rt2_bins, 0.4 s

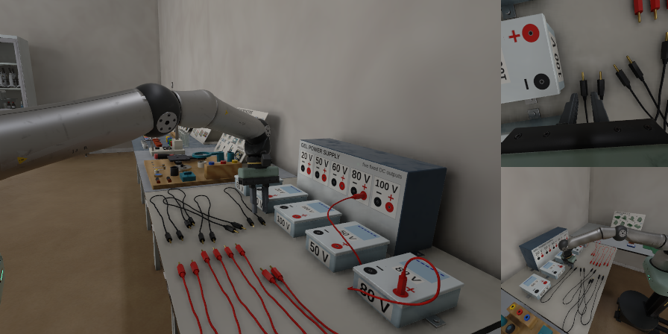R 726 149 38, -6 -20 -98, -96 27 0, 22. Base. Camera 236 -508 375, 55 80 -25, 83 -56 3

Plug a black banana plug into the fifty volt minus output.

0 126 119 113 128 128 128 205 128 128 128
